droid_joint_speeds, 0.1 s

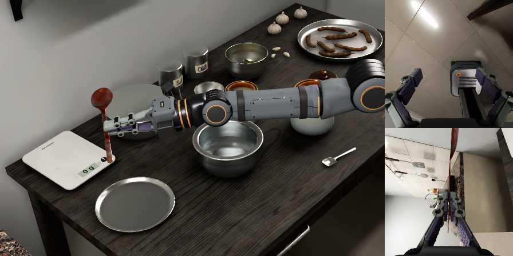R joints 53 0 36 12 -8 69, 878 -211 1046, 99 3 -14, -13 -16 -98, 2. L joints 21 0 77 0 -98 0, 532 216 786, 0 0 -100, 0 -100 0, 106. Torso joints 744. Camera 648 910 1846, 4 -81 -59, -100 0 -7

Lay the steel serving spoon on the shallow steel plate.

[0.00, 0.00, -0.04, 0.08, 0.04, -0.08, 1.00, -0.01, 0.00, -0.01, 0.00, 0.02, 0.00, 0.00, -0.085]
